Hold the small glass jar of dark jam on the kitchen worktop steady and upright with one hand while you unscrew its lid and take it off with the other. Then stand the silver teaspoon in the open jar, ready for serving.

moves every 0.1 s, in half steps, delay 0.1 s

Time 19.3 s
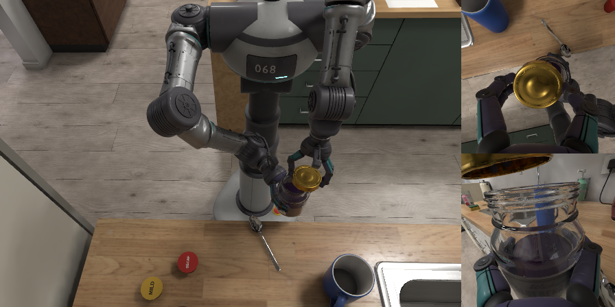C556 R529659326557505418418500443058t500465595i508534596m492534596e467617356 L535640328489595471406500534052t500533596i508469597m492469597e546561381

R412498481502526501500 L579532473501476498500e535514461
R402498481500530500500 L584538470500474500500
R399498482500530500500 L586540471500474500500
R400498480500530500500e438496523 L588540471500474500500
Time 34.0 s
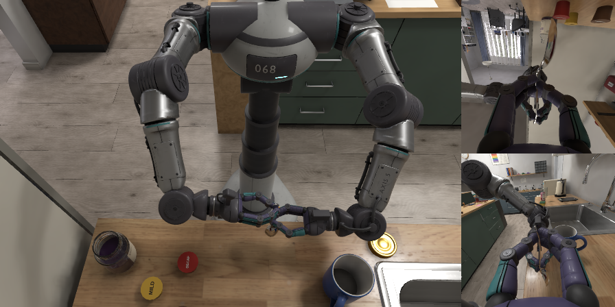C556 R513633308599509494494500400000t500494597i508505598m492506598e464598357 L516647308400504506494500400000t500503595i508494597m492494597e574615350

Rt500518489i500490494m500489494
Ri500489494m500488494
Ri500488494 Lt500491495i500510495m500511494
Rt500515491m500487494 L502500501t500497499i500504499m500504499
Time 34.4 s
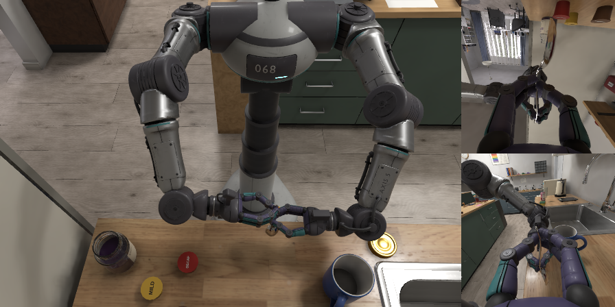C556 R513633308599509494494500400000t500497596i508505596m492506597e464598357 L516647308400504506494500400000t500503595i508494597m492494597e574615350

L506500500t500501500i500499500m500499500
L515500500
L525500500i500499499m500499499
R496496501500504500500 L541498500t500501499
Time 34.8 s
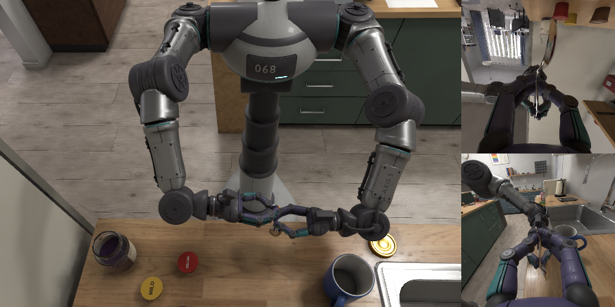C556 R513633308599509494494500400000t500497596i508505596m492506597e464598357 L518647308400504506494500400001t500505596i508492598m492493597e575615350

R485494502500510500500 L553494503t500504500i500497500m500497500
R459490500499522502500 L551488517t500508501i500494500m500494500
R432486499499538502500 L543480532t500511501i500492500m500491500e559466513
R415482501501550502500 L533474542t500512501i500490500m500489500
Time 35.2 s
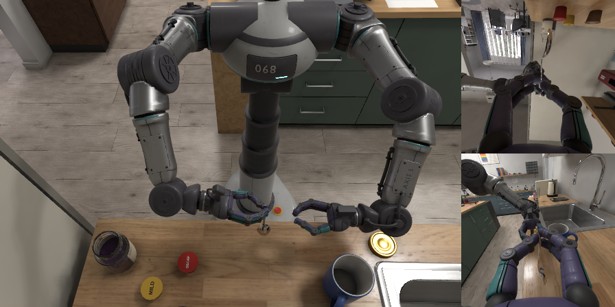C556 R507631308598509481481500402000t500497596i508505597m492505597e460594359 L528645310400504506494500400009t500510596i508489597m492490597e582612351

R407480501501554502500e438450548 L523472547t500513500i500489500m500488500
R403480500501556502500e443458551 L517476539t500511500i500490500m500490500
R403480498499558502500e443468553 L512484524
R403480498499556502500e447476554 L505492512
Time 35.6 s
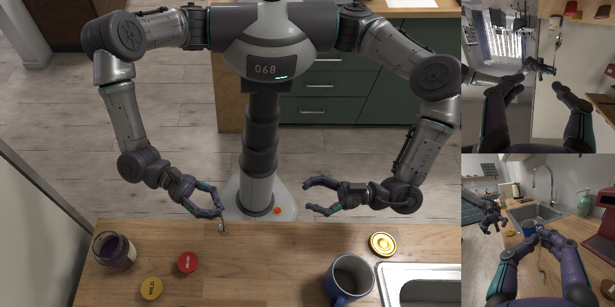C556 R486627307581511443443500418000t500497596i508505597m492505597e446584369 L533640319400504506494500400035t500524596i508478597m492477597e593604356

R403482498500556500500e453482552
R403482498500558500500e463486548
R406482496498558499500e474486543
R406482496498556499500e486486531
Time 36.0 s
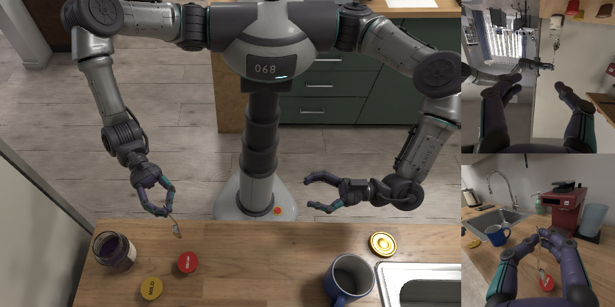C556 R464623306550511414413500450000t500497596i508505597m492505597e436579381 L534640320400504506494500400039t500526596i508475597m492475597e595603356

R406482496498556499500e496482522
R410486495496550499500
R419492495498542499500
R429496494498534499500
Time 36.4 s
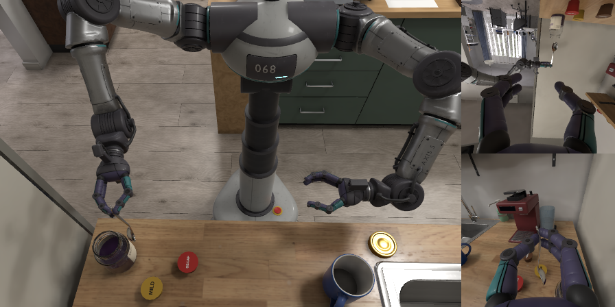C556 R443620305513509401401500487000t500497596i508505597m492505597e434576386 L534640320400504506494500400039t500526596i508475597m492475597e594603356

R441502495498526499500
R457504497500518500500
R471502499500512500500
R485502500
